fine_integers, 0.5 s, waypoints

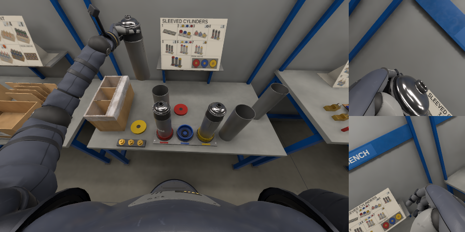R 497 -363 1471, 62 61 -50, 71 -71 0, 38, tips 15 10 125, 15 83 125, 6 44 74, -10 40 66, -22 39 60. L 804 204 1285, 64 -76 -11, -77 -64 0, 90, tips 14 3 124, 19 -102 123, 2 -101 125, -13 -102 122, -29 -107 101. Base. Head 0 55. Camera 123 0 1505, 57 0 -82, 0 -100 0
49722,-36251,147106,-22493,-9310,-13010,3813,1459,1028,12472,1491,8308,12529,622,4373,7430,-1006,4032,6605,-2157,3866,5990,80382,20388,128475,18065,-8397,16210,8964,1379,338,12417,1928,-10174,12275,177,-10078,12530,-1280,-10192,12184,-2851,-10662,10081,0,0,0,-12,9599

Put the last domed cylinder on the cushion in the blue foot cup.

49721,-36153,147169,-22485,-9307,-13030,3845,1464,1041,12466,1491,8250,12530,624,4374,7440,-1010,4044,6536,-2133,3861,5994,80219,20591,128828,18097,-8482,16206,7307,1779,-4462,12118,2063,-7220,12522,344,-8760,12548,-1204,-9765,12262,-2836,-10562,10081,-1353,15,-214,-3,9596
